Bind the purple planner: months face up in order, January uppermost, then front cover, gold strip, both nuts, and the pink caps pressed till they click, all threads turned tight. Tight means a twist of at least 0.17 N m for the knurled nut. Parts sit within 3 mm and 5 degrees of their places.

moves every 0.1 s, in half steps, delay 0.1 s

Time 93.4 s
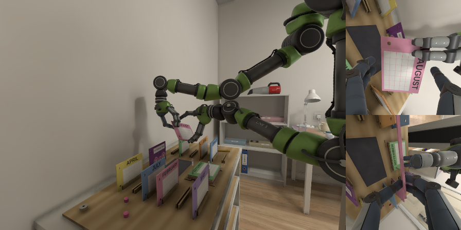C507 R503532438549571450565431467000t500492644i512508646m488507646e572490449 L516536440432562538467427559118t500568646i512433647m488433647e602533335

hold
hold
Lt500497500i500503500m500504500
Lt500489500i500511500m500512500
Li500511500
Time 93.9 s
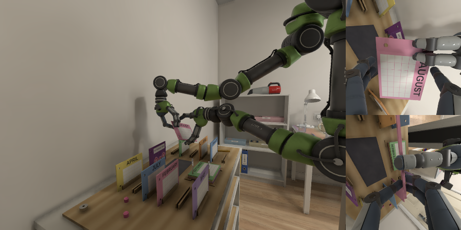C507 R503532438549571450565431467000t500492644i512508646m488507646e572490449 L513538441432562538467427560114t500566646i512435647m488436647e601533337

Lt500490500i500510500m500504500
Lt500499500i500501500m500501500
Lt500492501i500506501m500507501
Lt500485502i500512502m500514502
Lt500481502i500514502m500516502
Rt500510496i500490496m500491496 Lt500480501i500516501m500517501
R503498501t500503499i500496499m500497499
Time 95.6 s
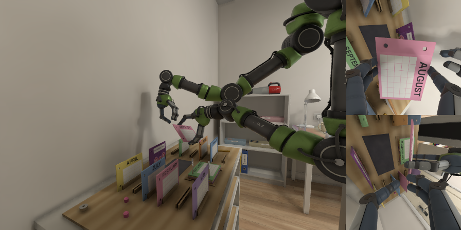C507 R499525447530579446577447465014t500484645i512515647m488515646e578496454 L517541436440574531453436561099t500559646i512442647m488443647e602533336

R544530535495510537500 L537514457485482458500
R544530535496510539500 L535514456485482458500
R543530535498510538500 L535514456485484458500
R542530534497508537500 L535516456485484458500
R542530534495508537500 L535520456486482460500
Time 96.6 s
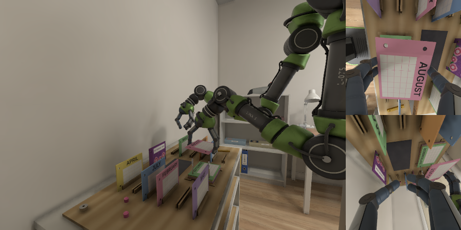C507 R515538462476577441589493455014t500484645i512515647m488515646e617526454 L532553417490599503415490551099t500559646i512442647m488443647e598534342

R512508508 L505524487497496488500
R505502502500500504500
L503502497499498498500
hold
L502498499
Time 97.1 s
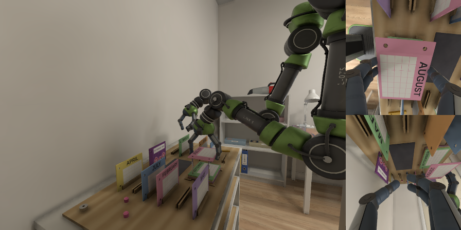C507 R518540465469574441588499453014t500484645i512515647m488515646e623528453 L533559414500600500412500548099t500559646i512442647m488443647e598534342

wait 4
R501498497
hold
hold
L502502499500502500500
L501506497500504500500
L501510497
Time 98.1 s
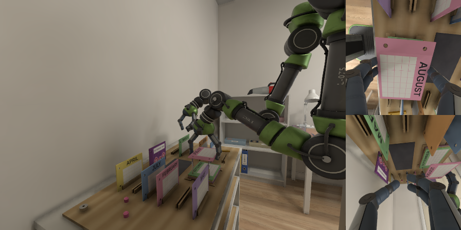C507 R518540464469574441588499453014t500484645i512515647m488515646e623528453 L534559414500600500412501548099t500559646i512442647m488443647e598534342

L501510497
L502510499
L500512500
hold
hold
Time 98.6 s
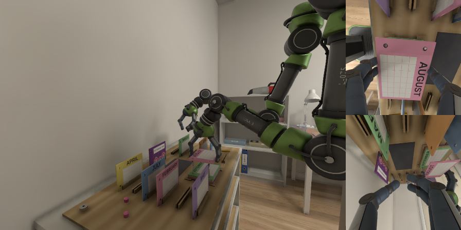C507 R518540464469574441588499453014t500484645i512515647m488515646e623528453 L533561414500600499413501549099t500559646i512442647m488443647e599534341

hold
hold
L502512499
L502528499
L504554498
L503570497
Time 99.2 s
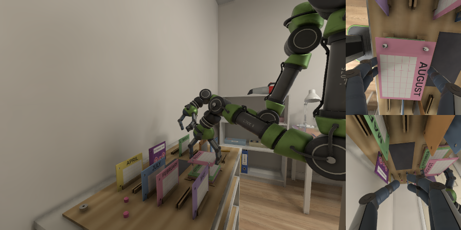C507 R518540464469574441588499453014t500484645i512515647m488515646e623528453 L533565414500600500413501549099t500559646i512442647m488443647e599534341

L503568497
L502554499t500485501i500511501m500512501
L502530499t500495501i500503501m500504501
Lt500501500i500498500m500499500
Lt500502500i500498500m500498500
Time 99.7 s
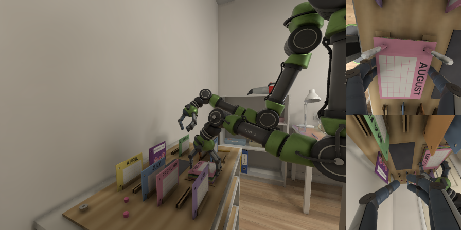C507 R518540464469574441588499453014t500484645i512515647m488515646e623528453 L533576414500600500413501549100t500559646i512442647m488442647e601533338

Lt500503500i500497500m500497500
Lt500504500i500496500m500496500
Lt500506500i500494500m500494500
Lm500495500
hold
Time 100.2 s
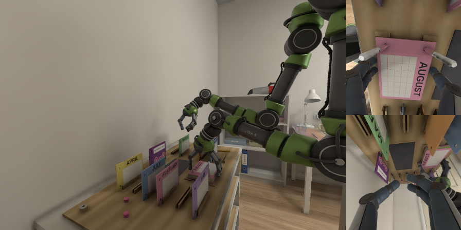C507 R517540464469574441588499453014t500484645i512515647m488515646e623528453 L533577414500600500413501549113t500566646i512436647m488436647e601533338

hold
L500496500i500499500
L500484500
R501498497 L500466500
R496500486 L497434499502496504500
R488500468 L494406496502492508500
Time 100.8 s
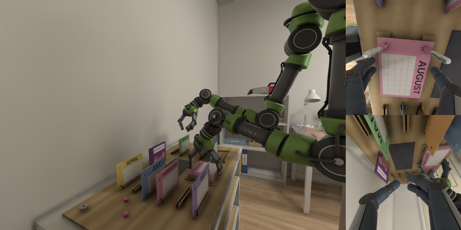C507 R517540464469574441588499453014t500484645i512515647m488515646e623528453 L533574414500600500413501549117t500568645i512433647m488434647e601533338

R474502439 L485384496504484514500
R462504412 L476376491504478518500
R454506391 L465378476505472524500
R450506380 L454388457504470527500
R448506377501502502500 L446412430504472527500
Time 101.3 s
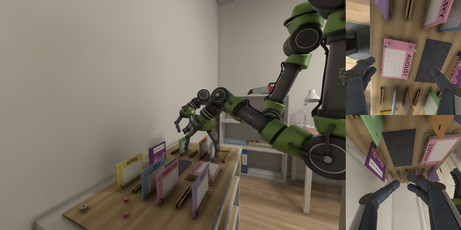C507 R511541451469574441588499453014t500484645i512515647m488515646e621528449 L529551413490599502408490538117t500568645i512433647m488434647e598534342

R448506377 L439436411504474523500
R448506377 L435454398504474523500
R448508377 L433462392503476521500
R446514377 L435466391504476523500
R450524382 L434468389504476523500
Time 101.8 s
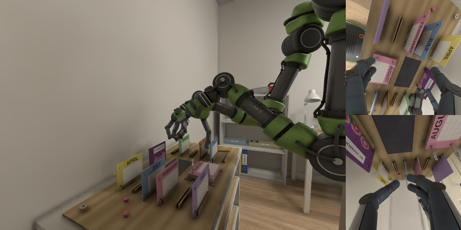C507 R500543425468575441588500452014t500484645i512515647m488515646e615526442 L515537395472596501406473518117t500568645i512433647m488434647e600533340

R458532398 L435468391504476522500
R468538420 L435468391503476521500
R479532450 L435468391501476522500
R490518474 L436468393501476522500
R498506490 L441470406503480521500
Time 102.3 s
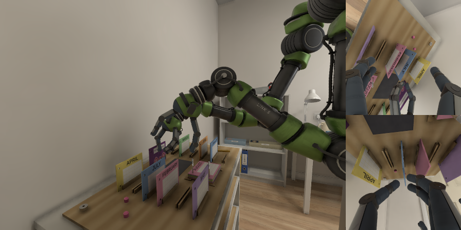C507 R490549404469575441588500452014t500484645i512515647m488515646e608523435 L500530371458591498409458501117t500568645i512433647m488434647e604533339

L451474421501482517500
L469482446501488513500
L484490470
hold
L501498497
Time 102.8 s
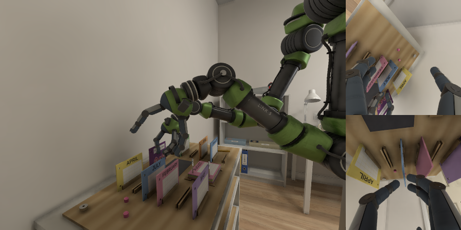C507 R490550403468575441588500452014t500484645i512515647m488515646e608523435 L490525355449586494415449490117t500568645i512433647m488434647e603533340

hold
L503498501
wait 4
R503498503
hold
hold
hold
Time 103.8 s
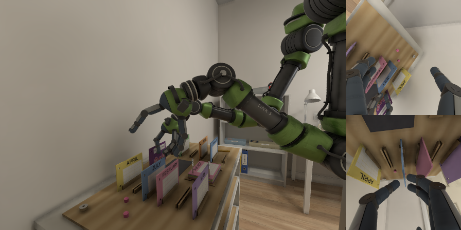C507 R490550403468575441588500452014t500484645i512515647m488515646e608523435 L490525354449586494415448489117t500568645i512433647m488434647e603533340

R501508497
R500520496
R498538490
R497552488t500503501i500495500m500497501
R496550486t500504501m500496501
R498540490t500504500i500495500m500495500
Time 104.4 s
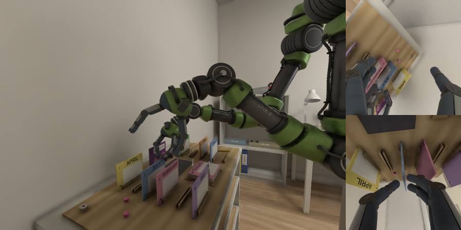C507 R489556402468575441588500452013t500484645i512515647m488515646e608523434 L490525354449586494415448489117t500568645i512433647m488434647e603533340

Rt500506500i500494500m500494500
R502508499t500506500i500494500m500494500
Rt500505500i500494500m500494500
Rt500503498i500497498m500497498 L503498503
Rt500509495i500492496m500493496 L509498516499504503500
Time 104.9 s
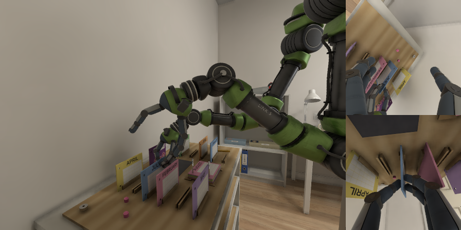C507 R489561400468574441588500452001t500490646i512508648m488508648e608523434 L490525354449586494415448489117t500568645i512433647m488434647e603533340

R501498502t500515491i500488493m500489494 L517500532498510505500
R501486502t500517491i500487493m500488494 L534500564497518508500
R504468505497500499500t500516492i500487494 L548500590497526512500
R511444519494500496500 L558500612498534514500
R522426538489498490500 L562502621498538514500
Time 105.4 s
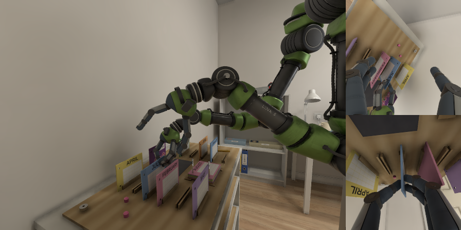C507 R488560400468574441588500452000t500492644i512507646m488507646e608523434 L494525363445583497417445498117t500568645i512433647m488434647e608533338

R534426566480498481500 L564502625498538514500
R546432587475498474500 L565502627496538515500
R553444601471500469500 L563504627496540515500
R555448605468500468500 L563504627496540515500
R554458603467498467500 L563504627498540514500
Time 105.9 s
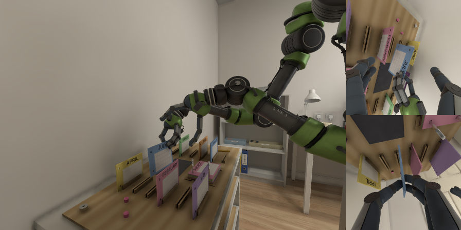C507 R496546414478569431587481454000t500492644i512508646m488508646e607523441 L507526390437577511426436522117t500568645i512433647m488434647e613531328

R554468598467498467500 L560506626498538514500
R552480595467498467500 L549520625498538514500
R551492591469498466500 L535538620498536514500
R550498589470498468500 L518552606499532512500
R548500586470498468500 L503554584500526509500
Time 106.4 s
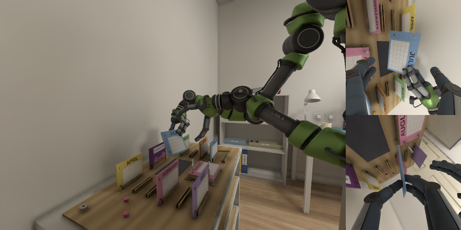C507 R507539435494554416578450463000t500492644i512508646m488508646e605521452 L518529418434570527443430542117t500568645i512433647m488434647e608532326

R543502575471500471500 L498542554501518506500
R535500563476500476500 L497524528
R525500541484500485500 L501508511501504502500
R516498521491498491500
hold
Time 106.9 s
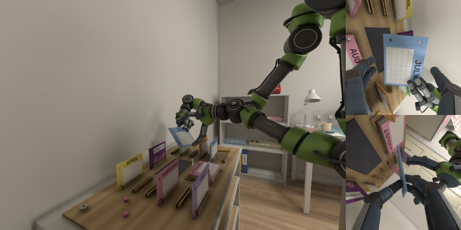C507 R516539450503536407566429475000t500492644i512508646m488508646e603517461 L518537430435567535452427549117t500568645i512433647m488434647e606532329

R503498501
hold
hold
hold
Rt500514493i500486493m500487494
hold
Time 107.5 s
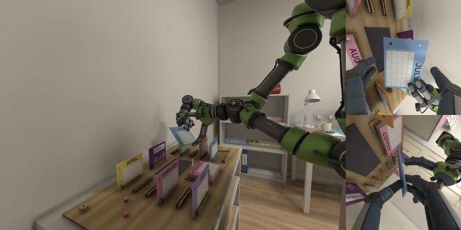C507 R516539451505535406565428476000t500492644i512508646m488508646e603517462 L518537430435567535452427549117t500568645i512433647m488434647e606532329

hold
hold
hold
R501500497
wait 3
L496504502
L490510507502500499500
L482518513
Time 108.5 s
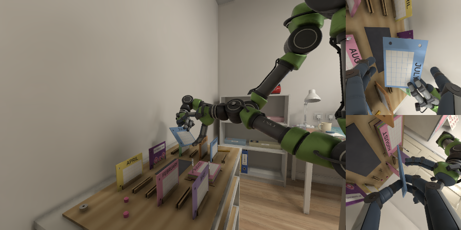C507 R516539451505535406565428476000t500492644i512507646m488507646e603517462 L518537430435567535452427549117t500568645i512433647m488434647e606532330

L476524515504498498500
L476522515
L481518511
L489512505
hold
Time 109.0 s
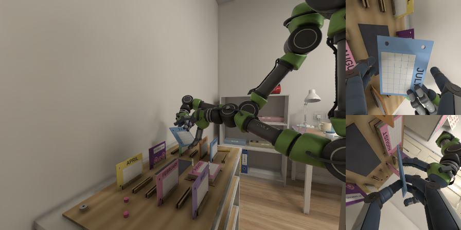C507 R516539451505535406565428476000t500492644i512507646m488507646e603517462 L513542433435567536451427548117t500568645i512433647m488434647e604533333

hold
Lt500496500i500504500m500504500
Lt500488500i500512500m500511500
Lt500488500m500511500
Lt500499500i500501500m500501500
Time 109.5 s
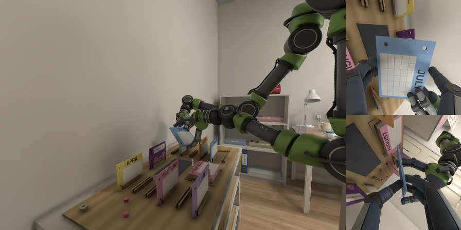C507 R516539451505535406565428476000t500492644i512507646m488507646e603517462 L512542434435567536451427548103t500560646i512440647m488440647e604533334

Lt500495501i500503501m500503501
Lt500487502i500509502m500509502
Rt500510496i500489496m500490496 Lt500482502i500514502m500514502
R503498501t500504499i500496499m500497499
R502496504t500499500i500501500m500501500 Lt500482501i500515501m500516501
R502494510505500502500t500498500i500502500m500502500
R501490517512498501500t500497499i500503499m500503499
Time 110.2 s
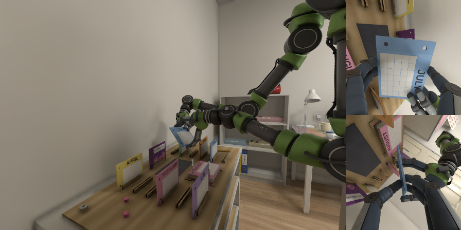C507 R516539451505535406565428476001t500491645i512508647m488509647e603517462 L512542434435567536451427548100t500558646i512441647m488441647e604533334

R499484531521494503500t500496499i500504499m500504499 L506500495498500496500
R499478542530492504500t500494500i500505500m500505500 L513502490496498491500
R506480546537490505500t500496501 L521504479491494480500
R514488540543490507500 L531508472486492469500
R522498529543488507500t500499501i500502500m500502500 L538510467483492462500
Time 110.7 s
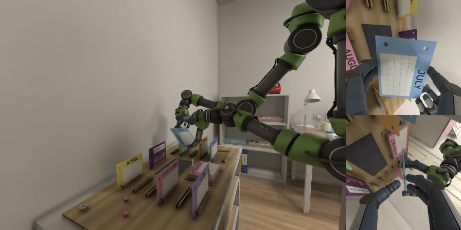C507 R516537458507550414568434468012t500485645i512514646m488514646e600515464 L514543432438571534447431548099t500558646i512442647m488441647e604533333

R528506522543488507500 L543512465481492458500
R531510519543488507500m500501500 L544514462481490458500
R530512517545488506500 L544514462482490456500
R529510515545488506500 L542514461482490456500
R529510511544488504500 L542516463482490456500
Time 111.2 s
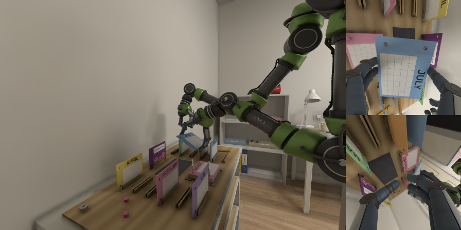C507 R521538465510575435574450455015t500484646i512516646m488515646e603518460 L523547424460590519426456552099t500558646i512442647m488441647e602533336

R529510502544488504500 L541524464480490456500
R530510493544488504500 L537536465481490458500
R532508483545488506500 L530546469483490462500
R531508477543488507500 L523550474485492467500
R531510472543488507500 L515536484490494478500
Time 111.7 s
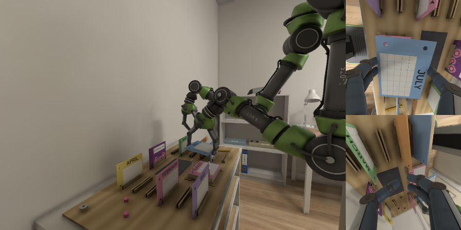C507 R528541466512592464580469448015t500484646i512516646m488515646e609522453 L531553417490599505414489549099t500558646i512442647m488441647e599534341

R530512469543488507500 L507522492494498487500
R531516466545488506500
R529524467542488505500
R525534469537490505500
R519540474532492503500
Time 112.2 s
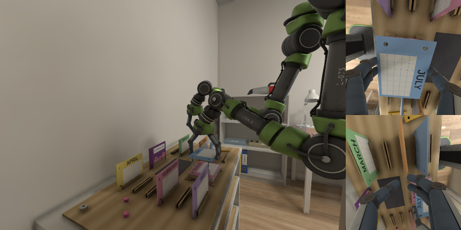C507 R534545460509600496586490449015t500484646i512516646m488515646e619528443 L533559414501600500412501548099t500558646i512442647m488441647e598534342

R513532481521494503500 L502498499
R507520490512496501500
R505508496
hold
hold
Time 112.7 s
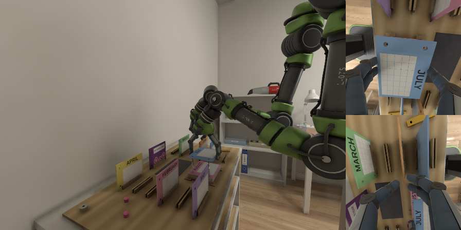C507 R536551457507599512588500452015t500484646i512516646m488515646e626530439 L533559414501600500412501548099t500558646i512442647m488441647e598534342

R502500499
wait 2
L502502499500498500500
L503506501
L503510501
L503510501
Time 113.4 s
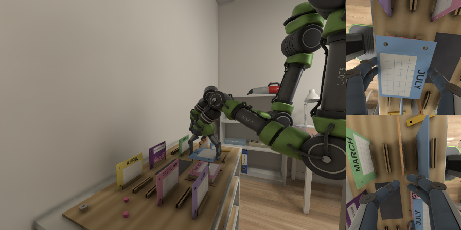C507 R536551457507599512588499453015t500484646i512516646m488515646e627530439 L533559414501600500412501547099t500558646i512442647m488441647e598534342

L502512499
L502512499
hold
hold
L502500499
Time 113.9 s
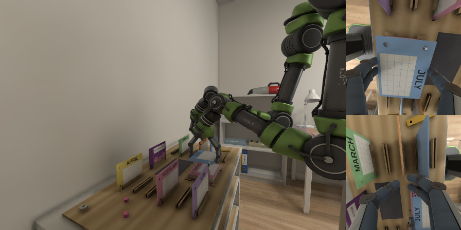C507 R536551457507599512588499452015t500484646i512516646m488515646e627530439 L533562414501600500412501547099t500558646i512442647m488441647e599534342

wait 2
R502510499 L502510499
R502524499501500502500 L502524499
R502546499 L502548499
R503560501t500504500i500496500m500497500 L502564499
R503558501t500505500m500496500 L502562499
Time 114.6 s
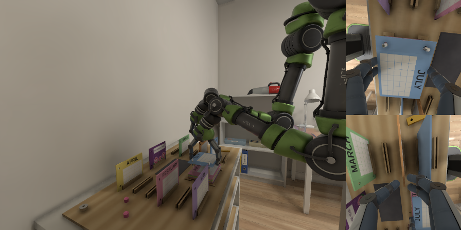C507 R536555457507599512588500453015t500484646i512516646m488515646e628531439 L533566414501600500412501547099t500558646i512442647m488441647e599534341

R503546501502500499500t500505500i500495500m500496500 L502548499t500486501i500511501m500512501
R502526499t500505500i500495500m500496500 L502526499t500495501i500504501m500504501
Rt500505500i500495500m500496500 Lt500501500i500499500m500499500
Rt500505500i500495500m500496500 Lt500502500i500498500m500498500
Rt500501500i500499500m500495500 Lt500503500i500497500m500497500
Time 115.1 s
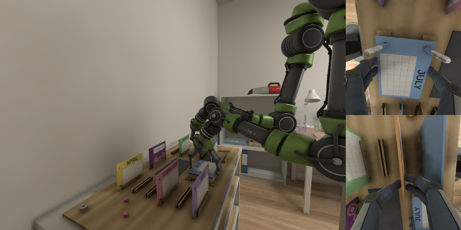C507 R536564457507599513588500452002t500490646i512510647m488510646e631531439 L533575414501600500412501547102t500559646i512441647m488440647e601533339

Rt500504498i500497499m500498499 Lt500504500i500496500m500496500
Rt500510495i500492497m500494497 Lt500506500i500495500m500495500
Rt500516491i500488494m500490494 Lt500505500
Rt500517491i500486493m500488494
hold
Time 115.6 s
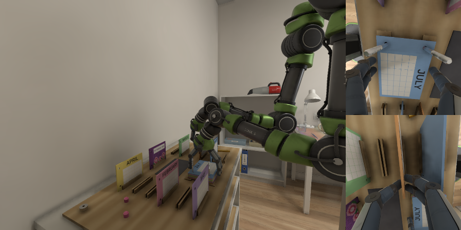C507 R536564457507599513588500452000t500493645i512508647m488509646e631531439 L533575414501600500412501547115t500566646i512435647m488435647e601533339

L503496501i500499500
L503490501
L503482501
L500464500501500502500
R502496499 L501448502502500504500
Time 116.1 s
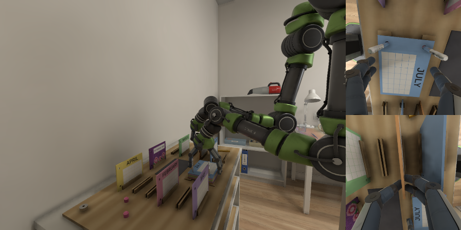C507 R536564457507599513588500452000t500493645i512508646m488508646e631531439 L534573415501600500412501547117t500567646i512433647m488434647e601533339

R502482499 L505438511502504510500
R499462498 L512440521506508517500
R482432495495500498500 L515448528507510525500
R463408491490502493500 L515456533509510529500
R438394484483504488500 L516462535510510531500
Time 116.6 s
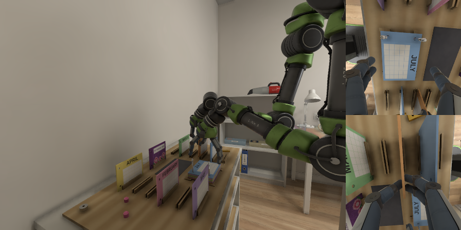C507 R535556457508599511588499452000t500493645i512508646m488508646e629531439 L535561418489599503414489550117t500567646i512433647m488434647e600533339

R420394479479504483500 L514466535512512530500
R409398474473504479500 L511466534512512530500
R410406471469504477500 L509466533512512530500
R423430467466506474500 L501464530510512531500
R438456465463508473500 L493464527510512531500
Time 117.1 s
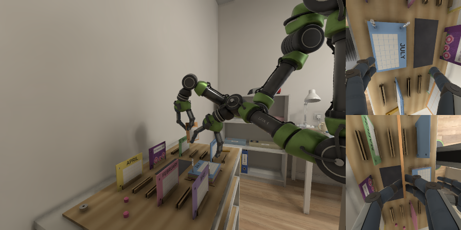C507 R517535451522597493585478452000t500493645i512508646m488508646e600518442 L536554426468594513424467555117t500567646i512433647m488434647e602533335

R453480464461508472500 L483462525510512531500
R460492466461508472500 L475462522512512530500
R464500466461506472500 L468462521512512530500
R465502463463506471500 L463462521510510531500
R470502468466506474500 L463462521510510531500
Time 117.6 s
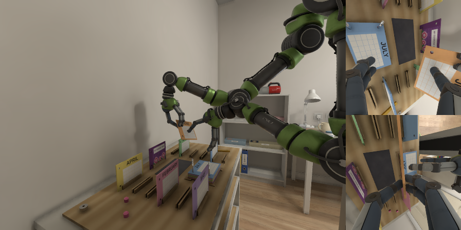C507 R507532443541584465574447459000t500493645i512508646m488508646e581502446 L531546432450583523439447558117t500567646i512433647m488434647e602533332

R474502472470506478500t500515493i500486493 L463462519510512531500
R485500482481504487500 L464462518510512531500
R493500490489502494500 L466462518509512529500
R500498496 L473468517509510524500
L475472513507508521500
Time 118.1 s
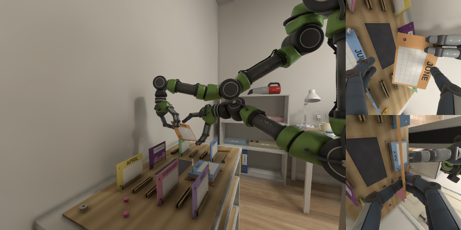C507 R502532438550571450565432467000t500493645i512508646m488508646e572490449 L522537436435569533457431559117t500567646i512433647m488434647e603533332

L484482509
L489488505504502509500
hold
hold
hold
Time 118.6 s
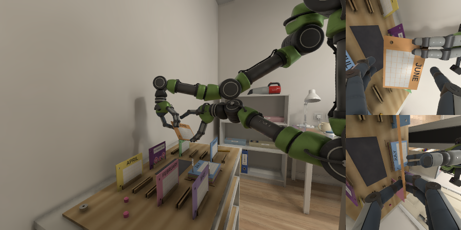C507 R502532438550571450565432467000t500493645i512508646m488508646e572489449 L519534438431562537465426557117t500567646i512433647m488434647e603533333

hold
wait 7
L492506506495502498500
L480512514491504495500
L471520518491504495500
R503498501 L471522518495504498500
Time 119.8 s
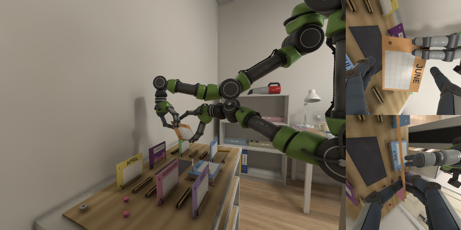C507 R503532438550571450565432467000t500493645i512508646m488508646e572490449 L517536439432564536464428560117t500567646i512433647m488434647e602533335

L481518511
hold
L500502500500500500500
Lt500497500i500503500m500503500
Lt500489500i500511500m500511500
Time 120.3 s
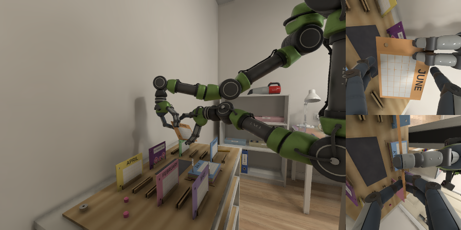C507 R503532438550571450565432467000t500493645i512508646m488508646e572490449 L513539441433565536465430562117t500567646i512433647m488434647e601533338

Li500511500
Lt500491499i500510499m500509499
Rt500514493i500485492 Lt500498501i500500501m500501501
Lt500490502i500505502m500506502
Lt500482502i500511502m500512502
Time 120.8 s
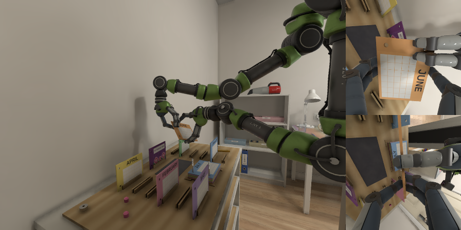C507 R502532438550571450565432467000t500493645i512508646m488508646e572490449 L513539441433565536465430562102t500560645i512441647m488441647e601533338

Li500513502
Rt500511495i500488495m500492497 Lt500482501i500515501m500515501
R503496501t500504498i500496498m500497499 Lm500516501
R500494504t500499500i500501500m500501500
R495486509501502502500t500498500i500502500m500502500 Lm500515501
R489478514501502506500t500497500i500503500m500503500 L504498498
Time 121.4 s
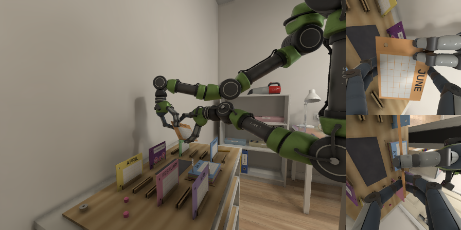C507 R502531438550571450565432467001t500491645i512510647m488510646e572490449 L513539441433565536465430562099t500558646i512442647m488442647e601533338

R479462527502504514500t500496500i500504500m500504500 L506500495498498496500
R475452538504504523500t500494500i500505500m500505500 L512502488498496490500
R490464544503504531500t500495500m500505500 L519506478493492481500
R512488545503506536500t500496500m500503500 L526510470492488473500
R535514543504506538500m500501501 L533512463489484466500
